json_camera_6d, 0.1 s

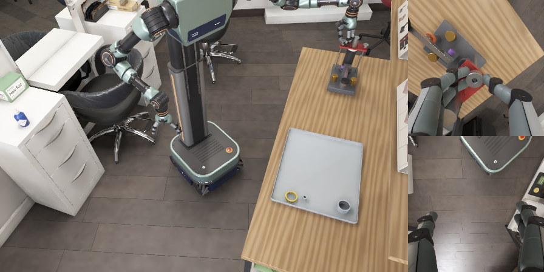R -203 -22 1749, 6 64 76, 100 -1 -7, 126, tips 0 -75 146, 12 74 147, -12 74 147. L 764 -525 1758, 6 64 76, -35 -70 62, 20, tips 0 19 146, 12 -19 147, -12 -19 147. Base. Camera 2129, -6 -64 -77
{"right": {"position": [-0.203, -0.022, 1.749], "rotation": [0.038, -0.767, 0.640, 0.998, -0.009, -0.070], "gripper": 0.126, "thumb": [0.000, -0.075, 0.146], "index": [0.012, 0.074, 0.147], "middle": [-0.012, 0.074, 0.147]}, "left": {"position": [0.764, -0.525, 1.758], "rotation": [-0.936, 0.303, -0.180, -0.347, -0.705, 0.619], "gripper": 0.020, "thumb": [0.000, 0.019, 0.146], "index": [0.012, -0.019, 0.147], "middle": [-0.012, -0.019, 0.147]}, "base": [0.000, 0.000, 0.000]}

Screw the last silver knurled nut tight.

{"right": {"position": [-0.203, -0.022, 1.749], "rotation": [0.038, -0.767, 0.641, 0.997, -0.009, -0.070], "gripper": 0.126, "thumb": [0.000, -0.075, 0.146], "index": [0.012, 0.074, 0.147], "middle": [-0.012, 0.074, 0.147]}, "left": {"position": [0.764, -0.525, 1.758], "rotation": [-0.998, 0.050, 0.035, -0.016, -0.766, 0.642], "gripper": 0.004, "thumb": [0.000, 0.011, 0.142], "index": [0.012, -0.013, 0.145], "middle": [-0.012, -0.012, 0.145]}, "base": [0.000, 0.000, 0.000]}
